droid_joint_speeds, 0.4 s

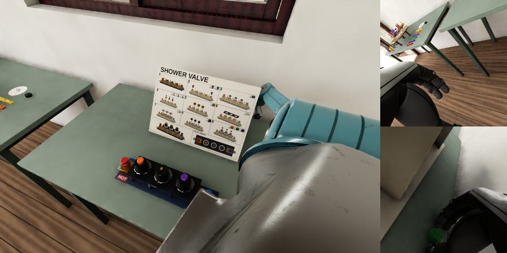R joints -1 55 25 36 95 -48 -84, 287 -752 17, 6 -21 -98, 100 2 5, 34, tips 15 23 125, 24 71 126, 7 71 126. L joints 54 99 -81 125 72 -25 7, 341 390 154, 0 0 -100, -90 44 0, 56, tips 15 -11 124, 24 -82 126, 6 -83 125. Torso joints 408. Base. Head -55 46. Camera 84 -66 626, 40 -57 -71, -82 -57 0

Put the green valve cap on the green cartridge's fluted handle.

[0.03, 0.00, -0.01, -0.03, 0.00, 0.00, -0.01, 0.75, -0.001, 0.017, 0.000, 0.000, -0.014, 0.000, 0.000, -0.013, 0.000, 0.00, 0.00, 0.00, 0.00, 0.00, 0.00, 0.00, 0.42, 0.000, 0.000, 0.000, 0.000, 0.000, 0.000, 0.000, 0.000, 0.000, 0.000, 0.000, 0.000, 0.000, 0.00, 0.00]
